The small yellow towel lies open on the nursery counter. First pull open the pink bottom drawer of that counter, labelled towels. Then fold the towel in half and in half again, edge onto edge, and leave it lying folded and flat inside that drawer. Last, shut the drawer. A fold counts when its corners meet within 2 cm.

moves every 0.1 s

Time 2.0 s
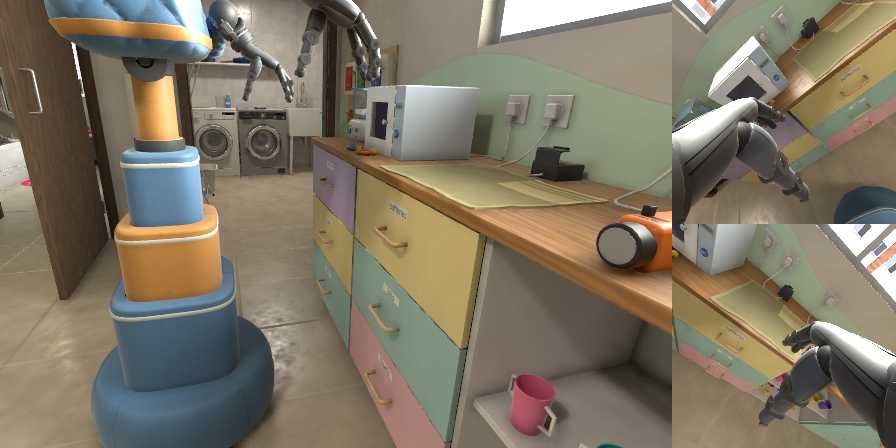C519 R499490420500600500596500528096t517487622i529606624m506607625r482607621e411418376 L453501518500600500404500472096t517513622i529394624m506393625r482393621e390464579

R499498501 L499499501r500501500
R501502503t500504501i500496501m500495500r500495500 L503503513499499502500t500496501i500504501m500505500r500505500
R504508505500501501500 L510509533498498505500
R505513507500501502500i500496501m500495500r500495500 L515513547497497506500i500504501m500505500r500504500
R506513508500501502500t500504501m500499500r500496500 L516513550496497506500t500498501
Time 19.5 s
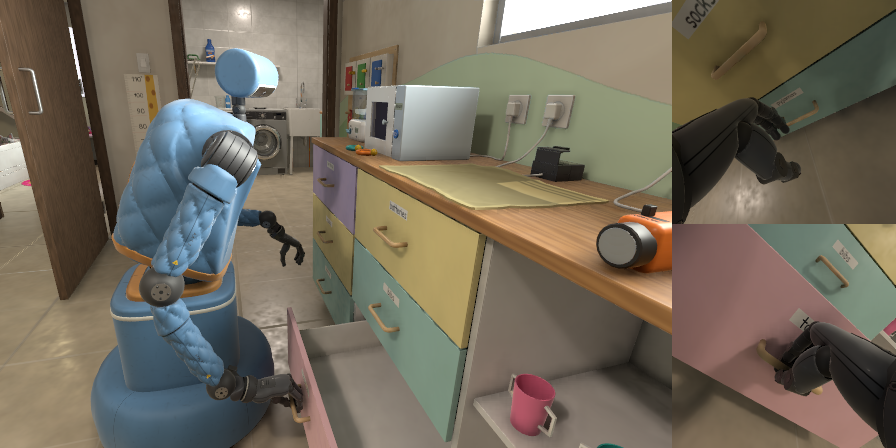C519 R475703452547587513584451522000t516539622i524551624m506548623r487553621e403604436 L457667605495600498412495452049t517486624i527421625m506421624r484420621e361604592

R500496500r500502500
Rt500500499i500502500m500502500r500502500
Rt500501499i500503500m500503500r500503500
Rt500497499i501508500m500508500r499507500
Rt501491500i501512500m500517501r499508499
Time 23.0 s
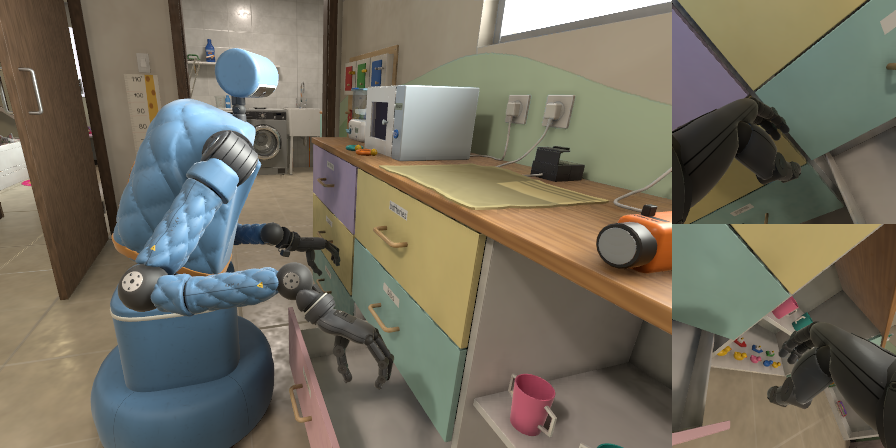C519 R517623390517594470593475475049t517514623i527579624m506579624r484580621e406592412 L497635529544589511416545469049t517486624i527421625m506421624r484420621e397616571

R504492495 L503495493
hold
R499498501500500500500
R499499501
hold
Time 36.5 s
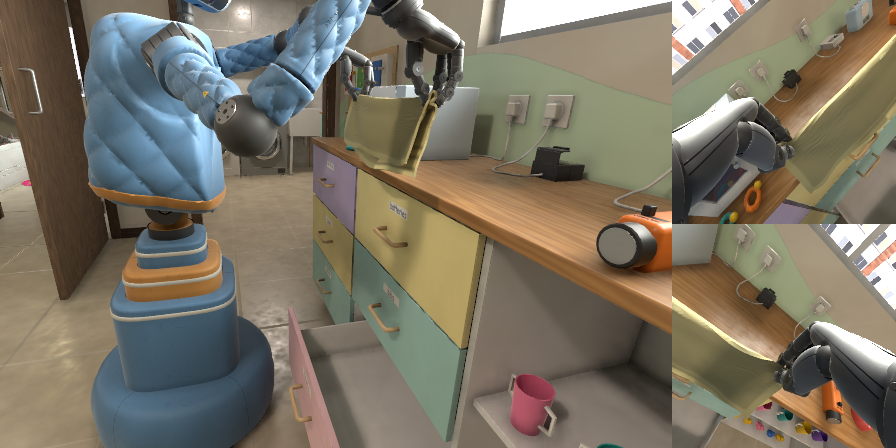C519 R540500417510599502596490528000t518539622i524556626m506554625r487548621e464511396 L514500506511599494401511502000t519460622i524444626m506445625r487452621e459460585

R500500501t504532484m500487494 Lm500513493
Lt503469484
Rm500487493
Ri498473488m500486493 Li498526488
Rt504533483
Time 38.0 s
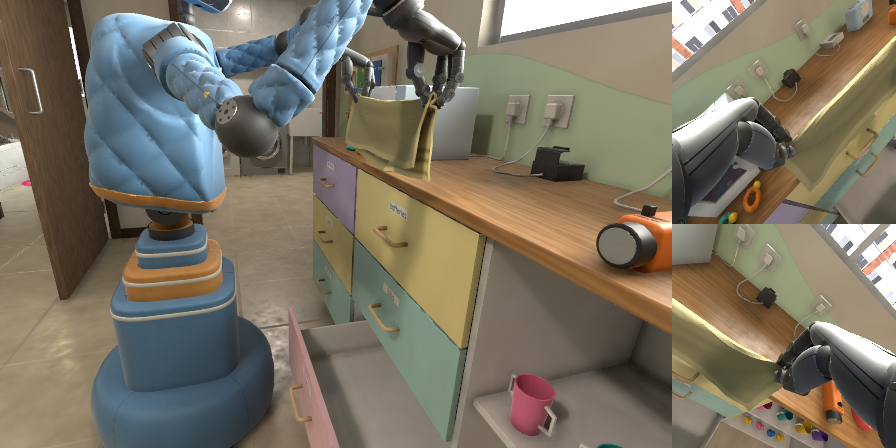C519 R541500417510599502596490528000t518539623i524555626m506553626r487548621e464512395 L515500506510599493401511502000t519460622i524444626m506446626r487452621e459461585

hold
Lt503468483
hold
hold
hold
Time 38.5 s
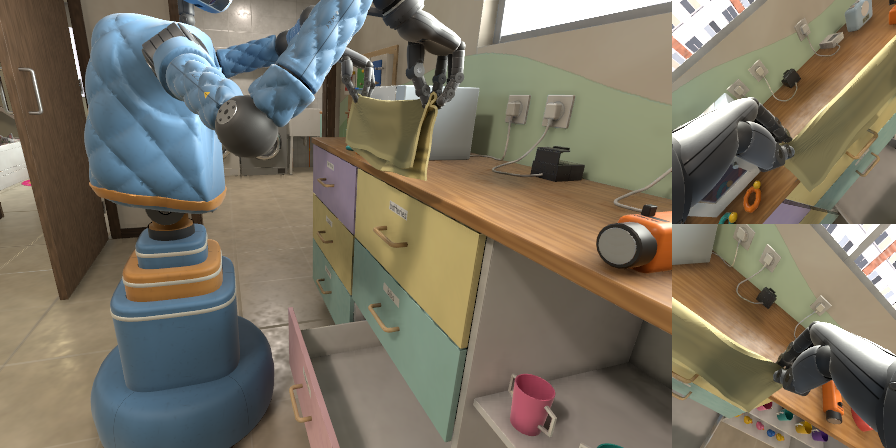C519 R541500417510599502596490528000t518539623i524555626m506553626r487548621e464512396 L515500506510599493401511502000t519460622i524444626m506446626r487452621e459461585

hold
hold
hold
hold
hold
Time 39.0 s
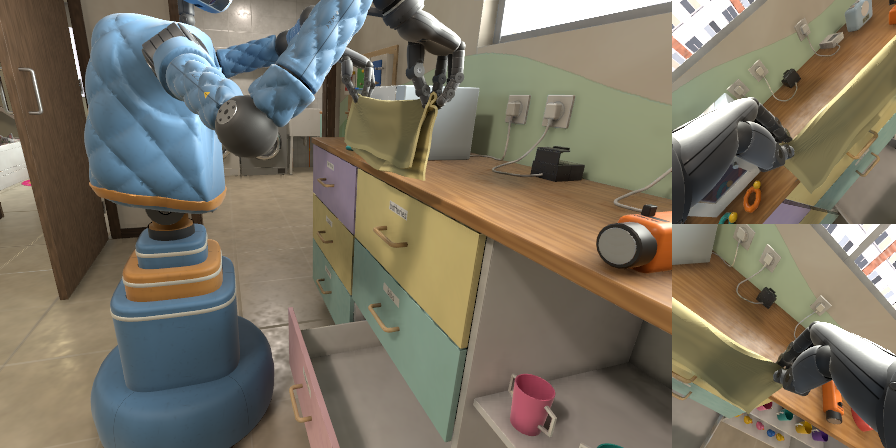C519 R541500417510599502596490528000t518539623i524555626m506553626r487548621e464512396 L515500506510599493401511502000t519460622i524444626m506446626r487452621e459461585

hold
hold
hold
hold
hold
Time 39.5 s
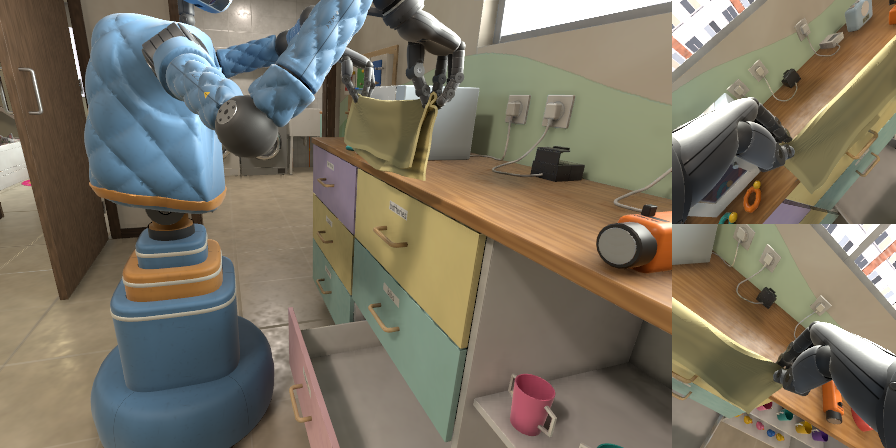C519 R541500417510599502596490528000t518539623i524555626m506553626r487548621e464512395 L515500506510599493401511502000t519460622i524444626m506446626r487452621e459461585

hold
hold
hold
hold
hold
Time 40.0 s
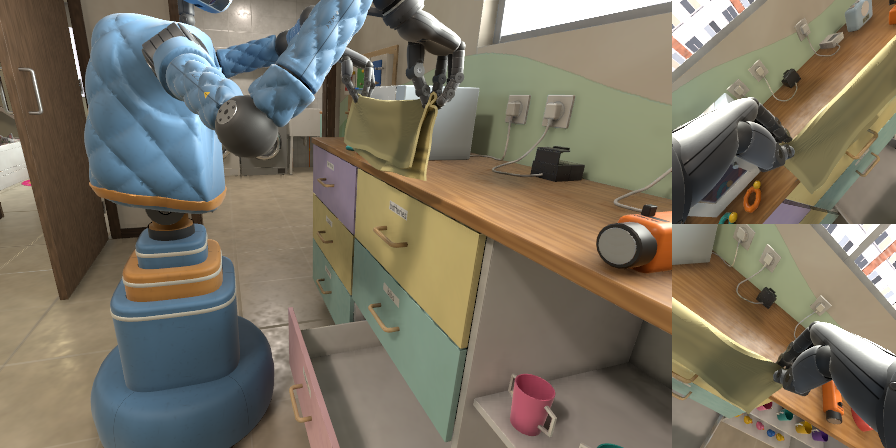C519 R541500417510599502596490528000t518539623i524555626m506553626r487548621e464512395 L515500506510599493401511502000t519460622i524444626m506446626r487452621e459461585

hold
hold
hold
hold
hold
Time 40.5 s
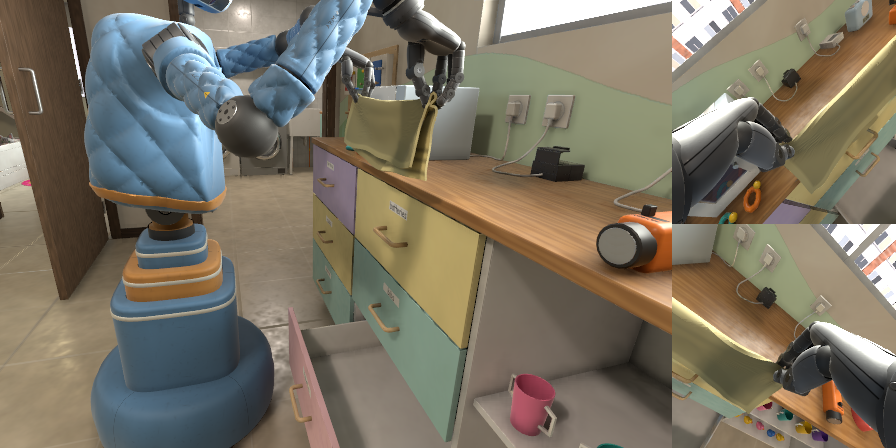C519 R541500417510599502596490528000t518539623i524555626m506553626r487548621e464512395 L515500506510599493401511502000t519460622i524444626m506446626r487452621e459461585

hold
hold
R499519501 L499519501
R500539501 L500539501500500499500
R505545501500500499500 L504545501500500498500
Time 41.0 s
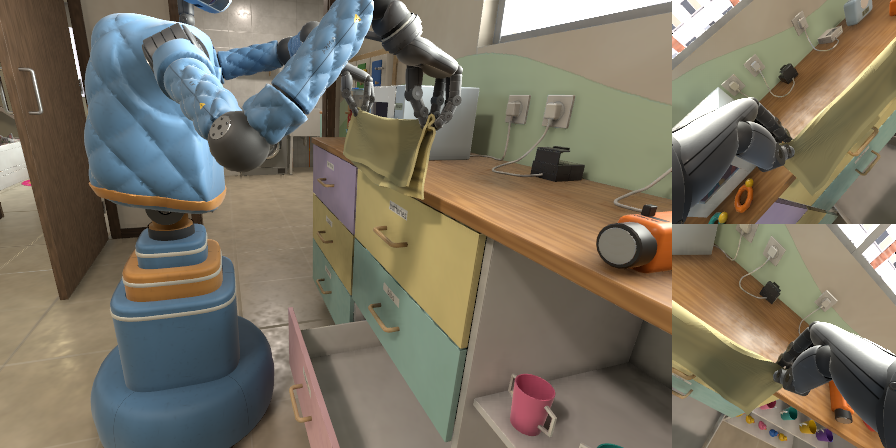C519 R541511417510599502596490528000t518539623i524555626m506553626r487548621e461517396 L515511506511599494401512502000t519460622i524444626m506446626r487452621e460466585

R510537502500500498500 L509538503501499495500
R520528505501500497500 L519530505501498491500e504526498
R529521506501500496500 L528522506501498488500e504534497
R535517507501500496500 L534518507501497486500e503537495
R536515508501499495500 L535516508502497484500e501538493
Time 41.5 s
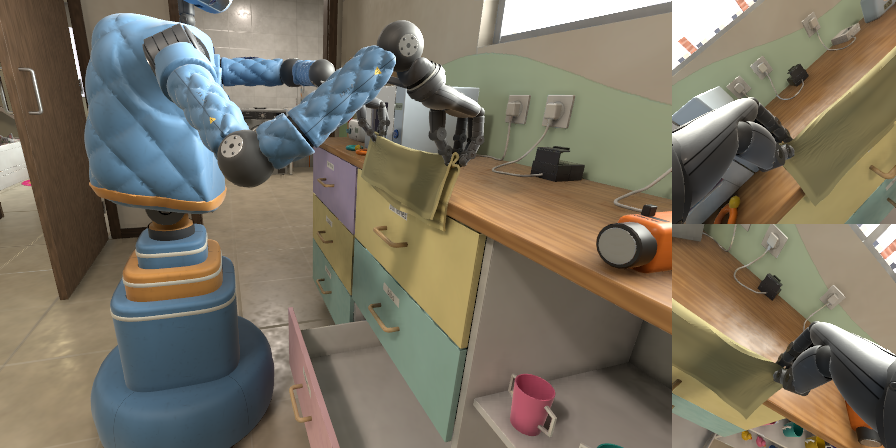C519 R556526420516599504595484528000t518539623i524555626m506553626r487548621e462525402 L530526509531595497405531498000t518460622i524444626m506446626r487452621e462481584

R535513507501499495500 L533514507502497484500e500534490
R533513506501500495500 L531514506502497485500e498533489
R531513506501500495500 L530515506502497487500e497531487
R529514506501500495500 L529515506501497487500e496530486
R528514506501500496500 L528515506501497487500e496525483
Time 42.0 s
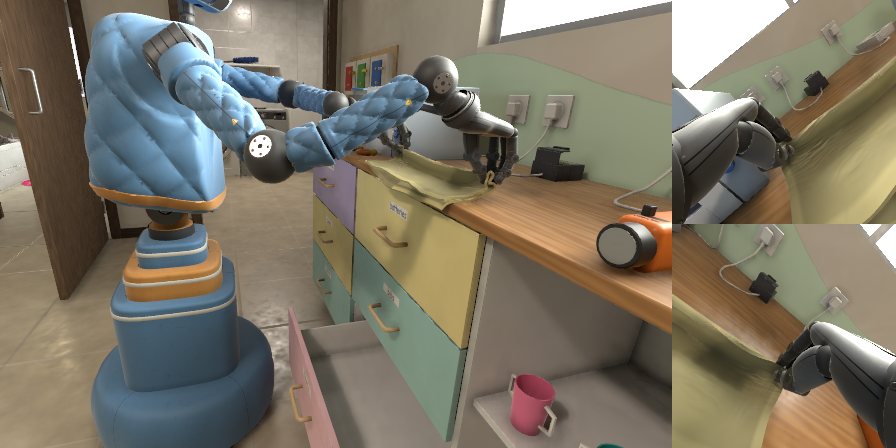C519 R573533423523597506593476528000t518539623i524555626m506553626r487548621e470525411 L547534512552586502414552496000t518460622i524444626m506446626r487452621e461498579

R526513505501500496500t504533483i498473488 L525514506502497488500i498527488e495521481
R516507503t502524489i499482492m500493495r500505501 L515507503t502478490i498519492m500508494r500495500e497513486
Rt499503498i500499498m500506498r499510500 L504501501t500498498i500502497m500495498r499486501
Rt499488501i501512500m500512500r498522502 L499498502500500499500t499513501i501490498m500489498r498483500
Rt498485501i501512498m500513499r498517501 Lt498516502i501485499m500487499r499488500
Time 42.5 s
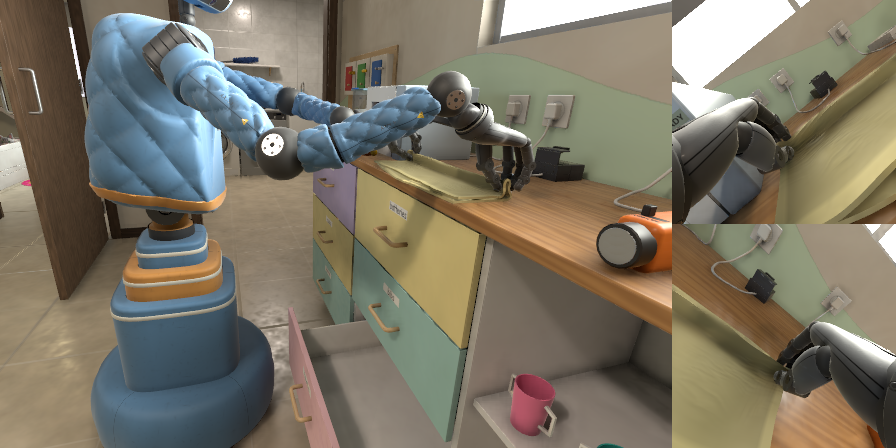C519 R581538425526596507592473528004t518538622i525559626m506559625r486558622e474524415 L554538513560580505421560495005t518461621i525441625m506440625r486440622e460504574

Rt499483502i501513498m500512500r499510499 Lt498518502i501488499m500488499r499492499
Rt499493501i501505499m500505500 Lt499508501i500495500m500495500r500495500
Rt500499500i500501500m500501500r500501499 Li500501500r500497500
R499494501 L499495500
R500475501 L500476501m500501500
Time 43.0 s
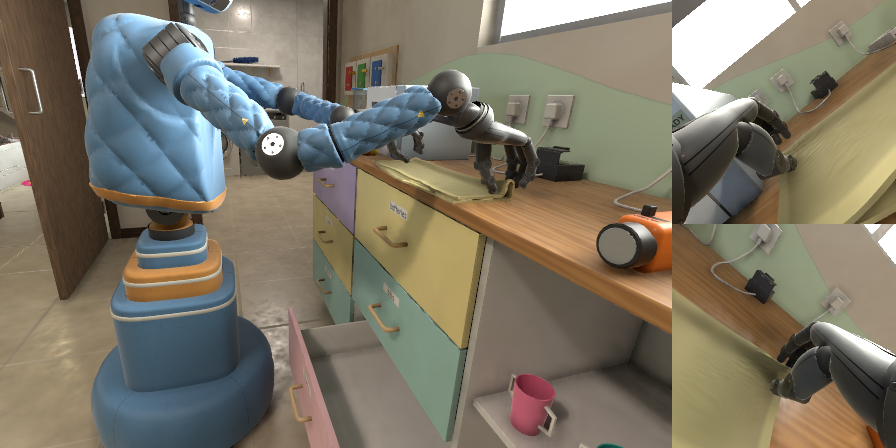C519 R581536425526596507592473528027t517525623i526569625m506569625r485569621e475524415 L555536513560580505420560495028t516475624i525431625m506431624r486432621e460504574

R501457501 L501458501
R500465501 L500466502t501500500
Lt501499500
R499499501
Lt500499500
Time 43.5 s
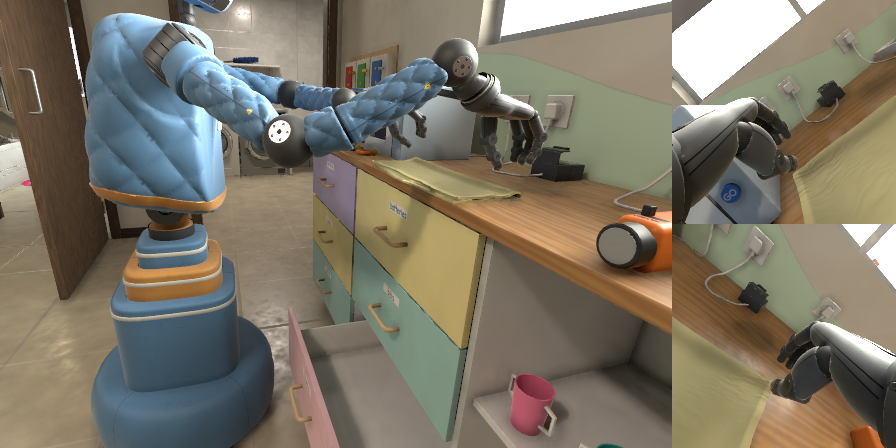C519 R581526425526596507592473528027t517525623i525569625m506568625r485569621e478519415 L555526514560580505421560495028t517476624i525431625m506431624r486432621e461499575

hold
hold
R498498501 L498497501
R498498502
hold
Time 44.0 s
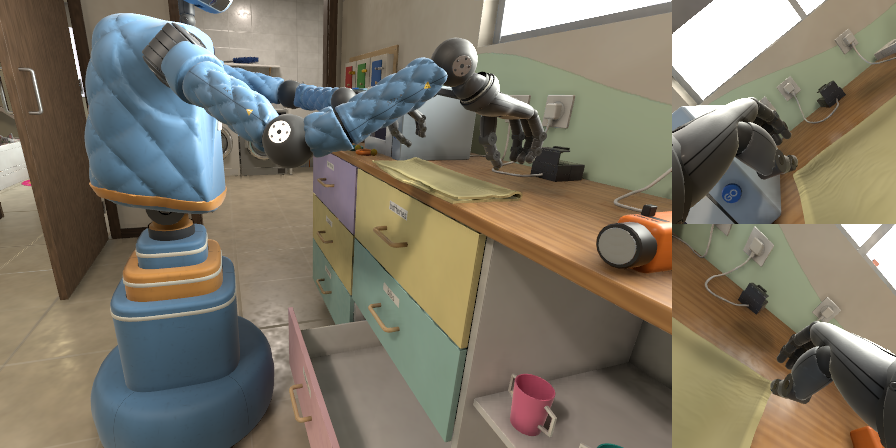C519 R581525425526596507592473528027t517525623i525569625m506568625r485569621e478519415 L555526514560580505421561495028t517475624i525431625m506431624r486432621e461499576

R499498501
hold
hold
R491499507497499494500t500494500i501505500m500506500r499506500 L479493499499504505500e501493514
R483500514495498488500t500489500i501511500m500511500r499511500 L460487498498508511500e500489528
